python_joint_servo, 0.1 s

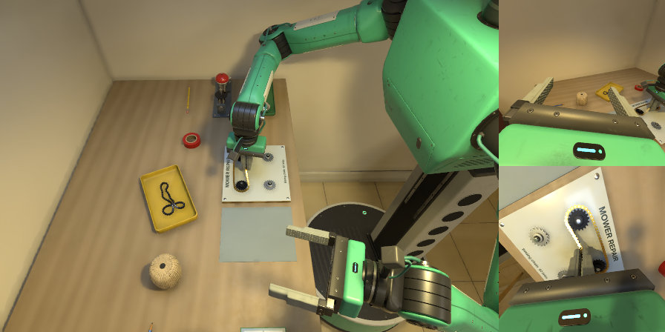R joints 57 35 -78 108 -118 91 -2, 505 -124 45, 0 0 -100, 95 -32 0, 4. L joints -10 25 21 143 -123 50 -25, 489 297 312, 90 -42 -7, -43 -88 -20, 110. Torso joints 678. Camera 571 488 803, -8 -62 -78, -99 13 -1
right.servo_j([0.999, 0.617, -1.359, 1.885, -2.052, 1.580, -0.031])
right.gripper.move(0.004)
left.servo_j([-0.178, 0.433, 0.366, 2.488, -2.143, 0.871, -0.436])
left.gripper.move(0.110)
torso.move(0.678)

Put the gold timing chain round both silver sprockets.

right.servo_j([1.017, 0.607, -1.327, 1.897, -2.027, 1.633, 0.094])
right.gripper.move(0.000)
